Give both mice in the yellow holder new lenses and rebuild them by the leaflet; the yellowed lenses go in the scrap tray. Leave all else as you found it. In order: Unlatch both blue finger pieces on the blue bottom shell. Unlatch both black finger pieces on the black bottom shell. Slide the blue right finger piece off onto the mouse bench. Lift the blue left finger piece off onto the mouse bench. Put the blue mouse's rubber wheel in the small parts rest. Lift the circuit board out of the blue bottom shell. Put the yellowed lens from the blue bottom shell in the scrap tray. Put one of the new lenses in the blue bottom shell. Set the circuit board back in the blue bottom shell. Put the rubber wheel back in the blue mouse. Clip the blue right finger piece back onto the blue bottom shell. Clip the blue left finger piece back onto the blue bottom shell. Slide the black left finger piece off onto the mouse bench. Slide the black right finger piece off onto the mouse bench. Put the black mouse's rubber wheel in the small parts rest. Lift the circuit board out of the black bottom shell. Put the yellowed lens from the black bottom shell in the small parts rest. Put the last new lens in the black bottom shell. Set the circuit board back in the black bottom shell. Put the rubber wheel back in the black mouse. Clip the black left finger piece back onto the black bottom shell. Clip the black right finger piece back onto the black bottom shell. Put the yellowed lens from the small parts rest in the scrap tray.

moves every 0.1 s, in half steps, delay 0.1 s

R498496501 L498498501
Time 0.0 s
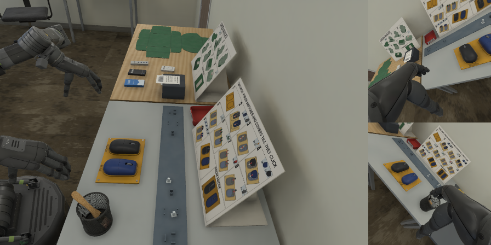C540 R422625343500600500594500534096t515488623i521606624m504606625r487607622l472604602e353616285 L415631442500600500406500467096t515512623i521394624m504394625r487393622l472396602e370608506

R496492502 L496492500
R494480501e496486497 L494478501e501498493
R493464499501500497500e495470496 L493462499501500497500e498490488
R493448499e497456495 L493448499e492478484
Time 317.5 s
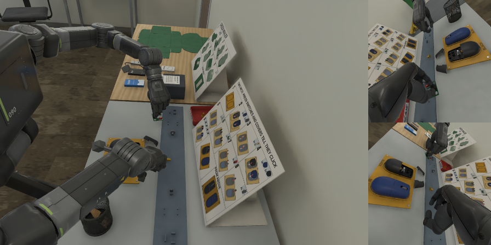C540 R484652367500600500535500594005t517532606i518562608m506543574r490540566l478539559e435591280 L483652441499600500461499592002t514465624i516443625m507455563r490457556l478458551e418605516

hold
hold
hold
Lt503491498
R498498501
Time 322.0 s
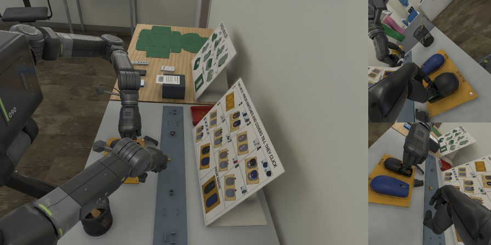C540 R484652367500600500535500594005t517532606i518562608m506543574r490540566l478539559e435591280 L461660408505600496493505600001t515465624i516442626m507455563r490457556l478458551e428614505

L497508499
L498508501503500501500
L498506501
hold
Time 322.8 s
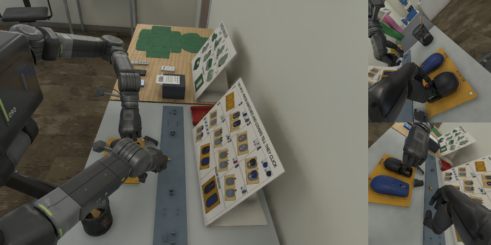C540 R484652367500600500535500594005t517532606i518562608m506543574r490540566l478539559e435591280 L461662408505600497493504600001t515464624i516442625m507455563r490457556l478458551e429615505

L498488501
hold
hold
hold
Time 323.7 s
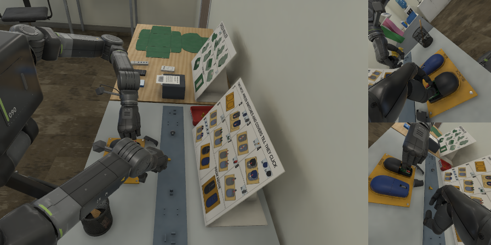C540 R484652367500600500535500594005t517532606i518562608m506543574r490540566l478539559e435591280 L461660408508600495496505600001t515464624i516442625m507455563r490457556l478458551e428615506

L498498501499502498500
hold
hold
hold
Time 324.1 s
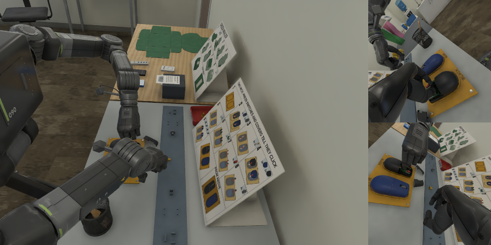C540 R484652367500600500535500594005t517532606i518562608m506543574r490540566l478539559e435591280 L461660408510599494498506600001t515464624i516442625m507455563r490457556l478458551e427615506

L497504499
L497508499
L497510499499500503500
L500508500
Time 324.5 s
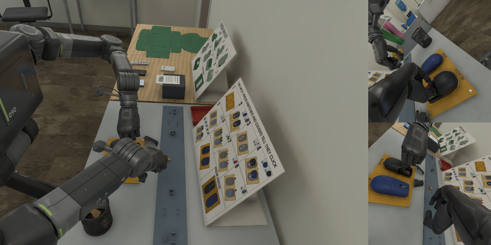C540 R484652367500600500535500594005t517532606i518562608m506543574r490540566l478539559e435591280 L461662408510599494498506600001t515464624i516442625m507455563r490457556l478458551e427615506

hold
hold
hold
Lt501496499i501505499
Lt500501500i500501500
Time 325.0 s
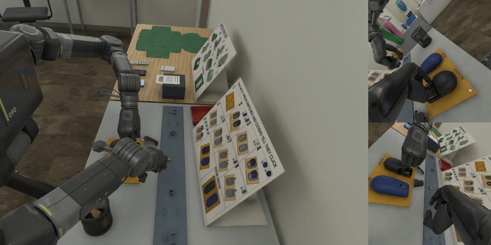C540 R484652367500600500535500594005t517532606i518562608m506543574r490540566l478539559e435591280 L461663408509599493498507600001t515464624i516442625m507455563r490457556l478458551e427616506

Li500499500
Lt500502500i500499500
Lt500502500i500498500
Lt500503500i499497500
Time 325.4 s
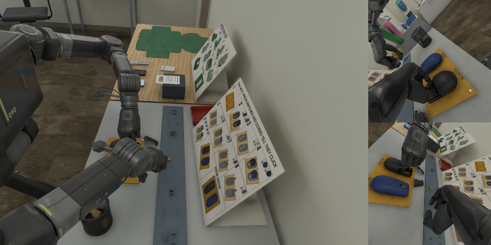C540 R484652367500600500535500594005t517532606i518562608m506543574r490540566l478539559e435591280 L461663408509599494498507600004t515466624i516440626m507455563r490457556l478458551e427616506

Lt500505500i499496499
Lt500505500
Lt500505500
hold
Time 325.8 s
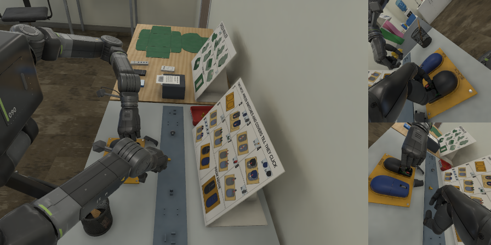C540 R484652367500600500535500594005t517532606i518562608m506543574r490540566l478539559e435591280 L461663408509599493498507600009t515469623i515436625m507455563r490457556l478458551e427616506

L498490501
L498474501t500502501
L498468501t500500501m500500502r500501501l500501501e505480504
L498478501m500499504r500501502
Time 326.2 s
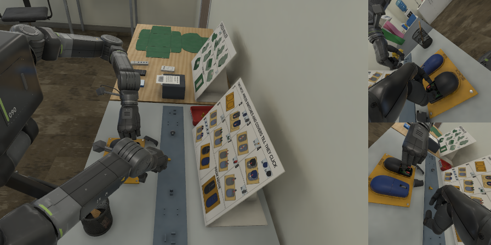C540 R484652367500600500535500594005t517532606i518562608m506543574r490540566l478539559e435591280 L461660408509599493498507600012t515472624i515436625m507455563r490457556l478458551e427615506

Lm500500505r500502506l501502505
Lm499502507r500501504l500501503
Lr500501507l501501505
L501498502t500497500i500501500m499501506r500501506l501501505
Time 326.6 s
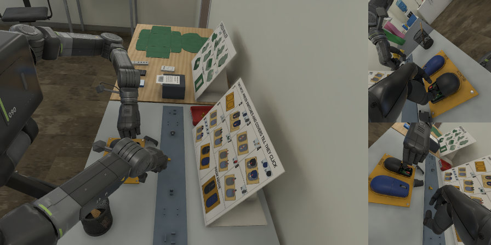C540 R484652367500600500535500594005t517532606i518562608m506543574r490540566l478539559e435591280 L461658408509599493498507600011t515471624i515435625m506456570r490459561l478460555e428613506

L520498512499500503500t500496499i500503499m500500503r500501504l501501504
L546500528t501485496i502514496m500499500r500500499l501500500
L572500543500500504500t500499500i500502500m500500501r500500501l500500501
L591500554500500504500t500492497i501507498m500500499r500500499l500500499
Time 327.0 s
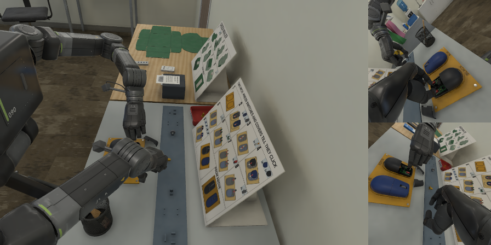C540 R484652367500600500535500594005t517532606i518562608m506543574r490540566l478539559e435591280 L469658413507600493498507600000t516462622i517444623m506456573r490460565l479461559e428613506

L599498556500500504500t499506502i499494502m500500501r500500501l500500501
L601500560500500504500t500497499i500503499m500500499r500500499
L599500559501500506500t501488496i502511496m500500497r500500497l500499498
L598500557501500506500t499504501i499497501m500500501r500500501l500500501
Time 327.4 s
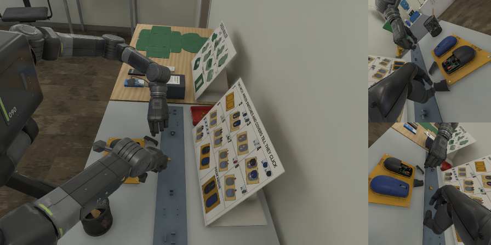C540 R484652367500600500535500594005t517532606i518562608m506543574r490540566l478539559e435591280 L489659425502600493498507600000t516459622i517446622m506457572r490460565l479461559e432613502

L581504548t499509503l500500501e533492464
L560508536501500502500r500500502
L532508522
L511502508
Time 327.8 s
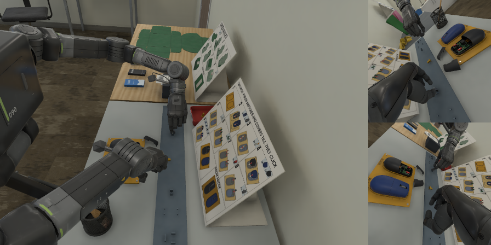C540 R484652367500600500535500594005t517532606i518562608m506543574r490540566l478539559e435591280 L502660432500600493498507600005t515468625i516439625m506456574r490460566l478461560e437612496

hold
hold
L498504501
L500512500
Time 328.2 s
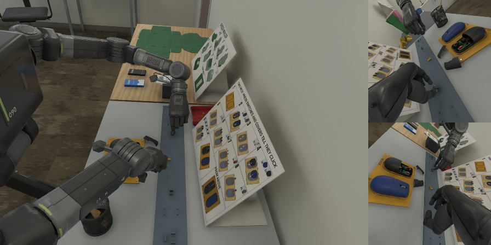C540 R484652367500600500535500594005t517532606i518562608m506543574r490540566l478539559e435591280 L502660432500600493498507600006t515468625i516439625m506456574r490460566l478461560e437612496

L499516498
L497514499502498499500
L498508501
hold
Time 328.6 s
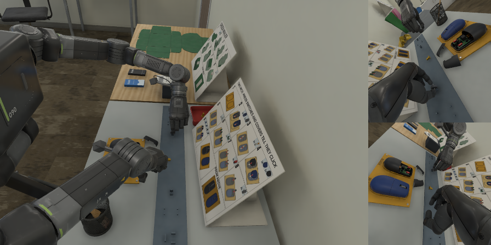C540 R484652367500600500535500594005t517532606i518562608m506543574r490540566l478539559e435591280 L502664432501600494497506600006t515468625i516439625m506456574r490460566l478461560e437613496

hold
L497498499
hold
Lt500494500i500503501
L498498501
Li500505500
Lt501496499i501503499m500500499
